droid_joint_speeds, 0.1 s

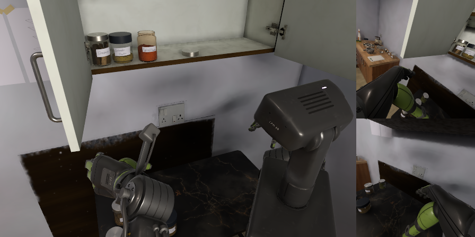R joints 147 147 -63 133 107 -110 25, 119 -451 405, 39 33 -86, 85 -49 20, 96, tips 15 -12 123, 21 106 124, 4 106 125, -13 107 122, -28 104 102. L joints 143 65 -97 126 93 -55 107, 399 117 621, 26 -79 -55, -96 -25 -9, 96, tips 15 12 123, 21 -106 124, 4 -106 125, -13 -107 122, -28 -104 102. Torso joints 463. Camera 102 461 1000, 35 -78 -51, -91 -41 0

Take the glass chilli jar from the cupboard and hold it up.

[-0.22, -0.10, -0.08, 0.31, -0.03, 0.59, 0.75, 0.00, 0.000, 0.000, 0.000, 0.000, 0.000, 0.000, 0.000, 0.000, 0.000, 0.000, 0.000, 0.000, 0.000, 0.000, 0.000, -0.30, -0.68, -0.13, 0.12, -1.47, 0.38, 1.90, 0.00, 0.000, 0.000, 0.000, 0.000, 0.000, 0.000, 0.000, 0.000, 0.000, 0.000, 0.000, 0.000, 0.000, 0.000, 0.000, 0.002]
